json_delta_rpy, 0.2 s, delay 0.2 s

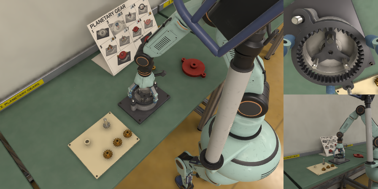R 329 240 77, 0 1 -100, -68 73 0, 122, tips 0 -70 147, 60 33 147, -59 34 147. Base. Camera -216 601 969, 49 -31 -81, -54 -84 -1

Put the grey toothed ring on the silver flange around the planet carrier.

{"arm": {"position": {"x": 0.1, "y": -0.1, "z": -2.5}, "grip": 0.75, "thumb": {"thumb_x": 0.0, "thumb_y": -4.9, "thumb_z": -0.7}, "index": {"index_x": 6.1, "index_y": 4.4, "index_z": 0.1}, "middle": {"middle_x": -5.7, "middle_y": 3.6, "middle_z": 0.2}}}
